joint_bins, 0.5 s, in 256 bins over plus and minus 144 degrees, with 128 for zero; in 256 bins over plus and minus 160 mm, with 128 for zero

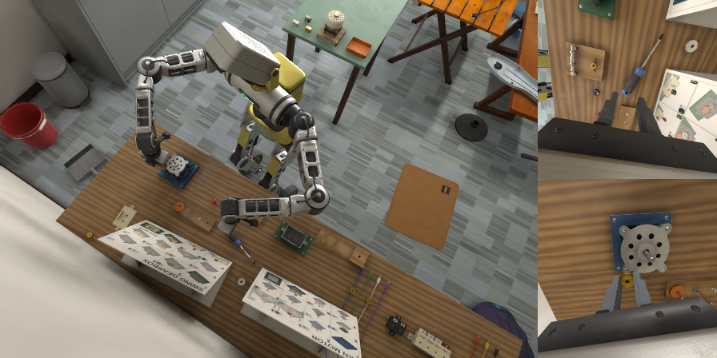R joints 99 26 -106 81 -80 80 -153, 511 -124 116, -1 0 -100, -43 90 0, 21. L joints 93 57 -87 96 -88 95 -36, 465 295 163, 0 0 -100, 97 25 0, 33. Torso joints 428. Base. Camera 600 582 1394, -27 -25 -93, -72 69 3

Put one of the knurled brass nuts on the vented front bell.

128 128 127 129 128 127 129 0 128 128 128 128 128 128 128 76 127 128 128 128
